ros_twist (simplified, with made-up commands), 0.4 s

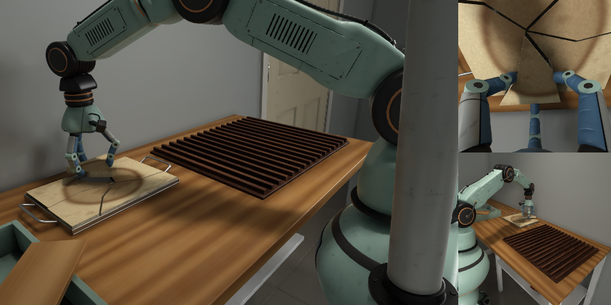R 618 200 944, 0 0 -100, 57 82 0, 64, tips 0 -40 146, 35 21 146, -35 21 146. Base. Camera -92 547 1261, 58 -73 -38, -79 -62 -1

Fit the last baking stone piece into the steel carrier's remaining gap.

twist: {linear: {x: 0.000, y: 0.003, z: -0.027}, angular: {x: 0.01, y: -0.03, z: 0.02}}
gripper: {position: 0.050}
thumb: {thumb_x: 0.000, thumb_y: 0.000, thumb_z: 0.000}
index: {index_x: 0.000, index_y: 0.000, index_z: 0.000}
middle: {middle_x: 0.000, middle_y: 0.000, middle_z: 0.000}
cmd_vel: {linear: {x: 0.000, y: 0.000}, angular: {z: 0.000}}
